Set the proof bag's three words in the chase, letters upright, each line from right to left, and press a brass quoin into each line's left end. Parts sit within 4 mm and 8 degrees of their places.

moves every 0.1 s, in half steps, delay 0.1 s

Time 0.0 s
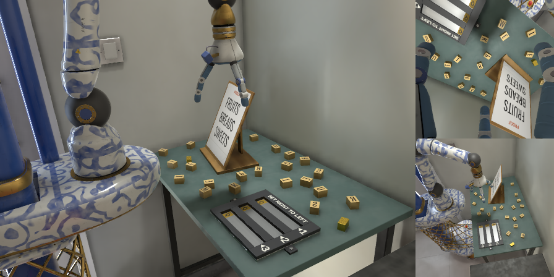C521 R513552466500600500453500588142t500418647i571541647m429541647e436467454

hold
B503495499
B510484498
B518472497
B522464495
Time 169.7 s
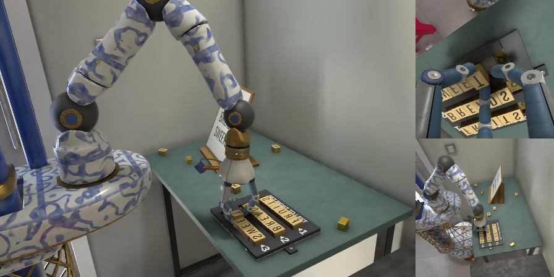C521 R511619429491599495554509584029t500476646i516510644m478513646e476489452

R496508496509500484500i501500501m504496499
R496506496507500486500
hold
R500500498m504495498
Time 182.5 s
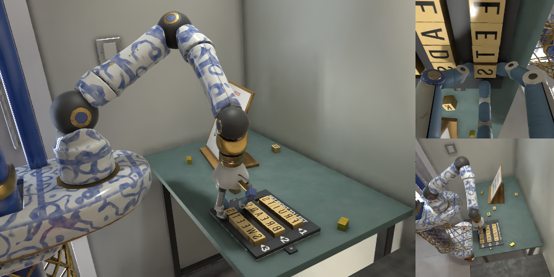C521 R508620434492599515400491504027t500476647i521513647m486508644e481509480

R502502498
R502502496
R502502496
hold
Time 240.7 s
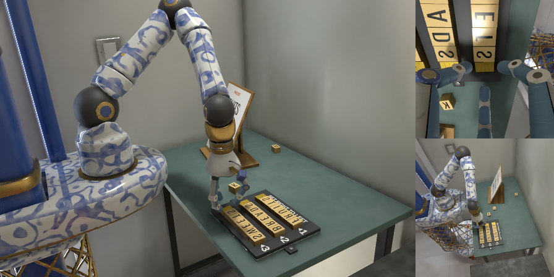C521 R506617437500600500400500505042t500471646i526515647m475514647e482497490

hold
R498502504
R500508502e506510506
R500514500
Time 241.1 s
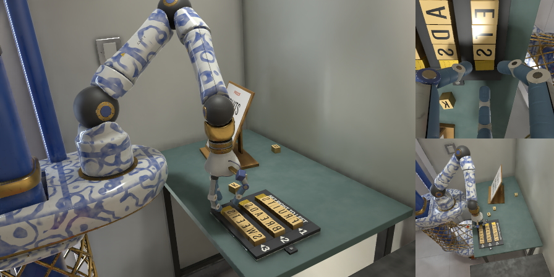C521 R506617438500600500400500505042t500471646i526515647m475514647e482497491

R500516500
R500516500
R500510500
hold
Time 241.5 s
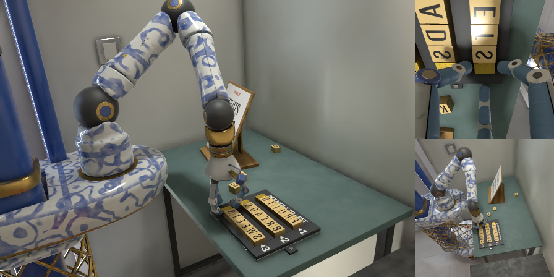C521 R506620438500600500400500505042t500471646i526515647m475514647e484499490

hold
Rt500502500i498499500m502499500
Rt500504500i496498500m504498500
Rt500504500m504498500
Rt500504500i496498500m504498500
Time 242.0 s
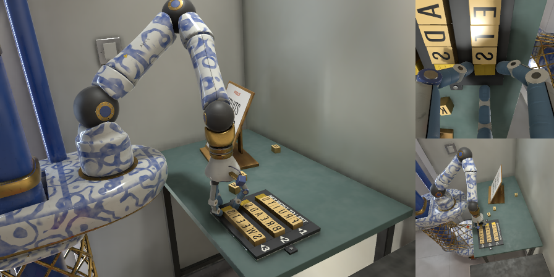C521 R506620438500600500400500505036t500474646i523513647m478513647e484499490

Rt500504500i496498500m504498500
Rt500501500i499500500m502499500
Rt500503499i496497498m504498498
Rt500506497i492494496m507496496
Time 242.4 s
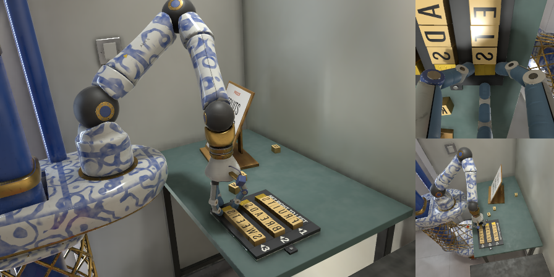C521 R506620438500600500400500505032t500475647i521513647m481511646e484499490

hold
R500498500t500507497i491494496m505497498
R500496500t500507498i492494497
hold
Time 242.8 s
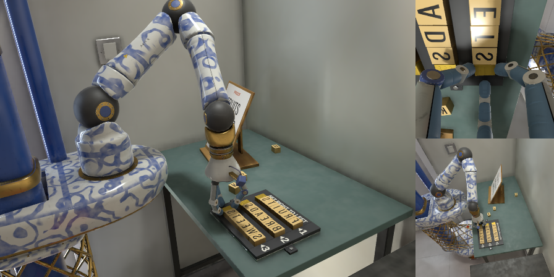C521 R506620438500600500400500505025t500476646i520513646m488507643e484499490

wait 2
Rt500505498i494495497
Rt500502499i498498499
Rt500499500i501500500m499500500
Rt500499500i501501500m498501500
Rt500498500i502501500
Rt500498500i502501500m497502501
Rt500496500i503502500m496502501
Rt500497500m494504501
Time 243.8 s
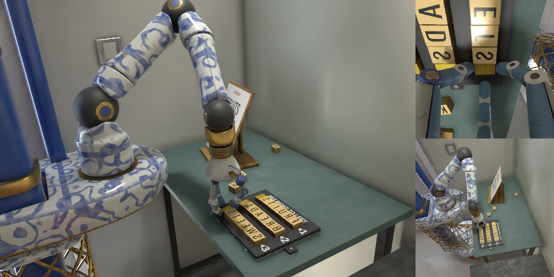C521 R506620438500600500400500505032t500473647i523515647m485509643e484499490

Ri502500500m492505502
Rm493504502
R500498500m494503502
R500496500
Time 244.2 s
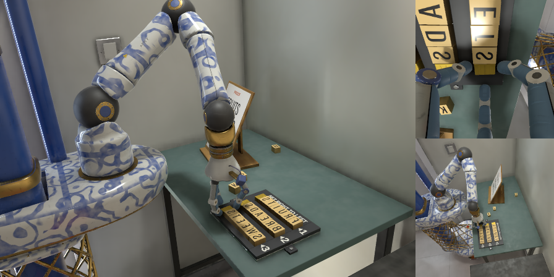C521 R506620438500600500400500505040t500471647i525515647m478513645e484499490

R498490500m498501501
R498476500
R500460500
R500442500
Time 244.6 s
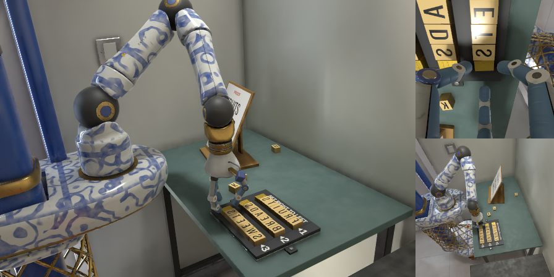C521 R505615438500600500400500505042t500471647i525515647m475514646e480496491

R500430500
R500426500
R500428500
R500438500
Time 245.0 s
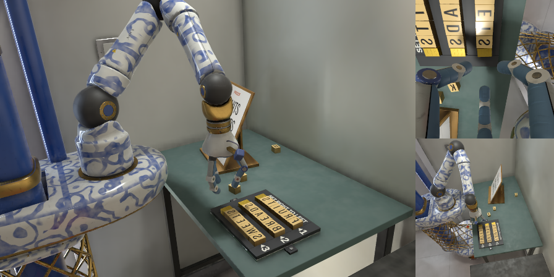C521 R506600438500600500400500505042t500471647i525515647m475514646e470488492

R500452500
R502470500
R502484500
hold
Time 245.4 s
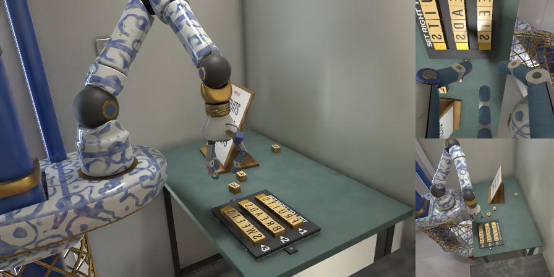C521 R506593438500600500400500505042t500471647i525515647m475514646e465486493

hold
hold
hold
hold
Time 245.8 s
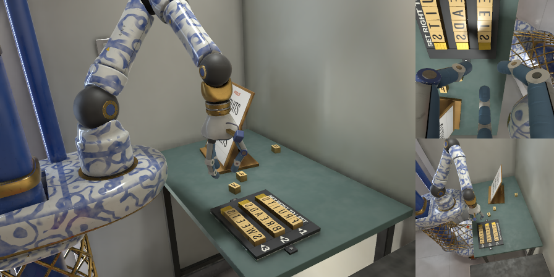C521 R506592438500600500400500505042t500471647i525515647m475514646e465486493

hold
hold
hold
hold
